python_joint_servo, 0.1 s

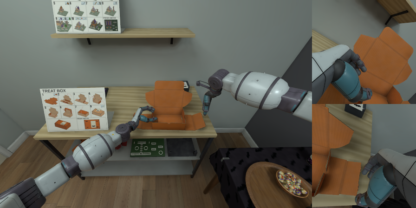R joints 85 53 -85 90 66 -78 62, 718 -339 145, -36 10 -93, 85 -37 -37, 60, tips 21 18 153, 30 98 154, 6 98 155. L joints 39 35 -54 91 -44 -7 159, 743 9 89, 31 -90 -30, -94 -25 -21, 51, tips 21 -22 153, 30 -93 155, 6 -94 155. Torso joints 557. Base. Camera 125 -1 707, 76 -1 -65, -1 -100 0
right.servo_j([1.481, 0.924, -1.486, 1.564, 1.157, -1.360, 1.074])
right.gripper.move(0.060)
right.move_thumb(0.021, 0.018, 0.153)
right.move_index(0.030, 0.098, 0.154)
right.move_middle(0.006, 0.098, 0.155)
left.servo_j([0.679, 0.615, -0.948, 1.586, -0.776, -0.131, 2.776])
left.gripper.move(0.051)
left.move_thumb(0.021, -0.022, 0.153)
left.move_index(0.030, -0.093, 0.155)
left.move_middle(0.006, -0.094, 0.155)
torso.move(0.557)
base.move(0.000, 0.000, 0.000)

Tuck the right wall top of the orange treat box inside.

right.servo_j([1.439, 0.943, -1.456, 1.556, 1.131, -1.382, 1.427])
right.gripper.move(0.061)
right.move_middle(0.006, 0.098, 0.154)
left.servo_j([0.662, 0.600, -0.930, 1.566, -0.797, -0.113, 2.769])
left.gripper.move(0.059)
left.move_thumb(0.006, -0.014, 0.152)
left.move_middle(0.005, -0.094, 0.155)
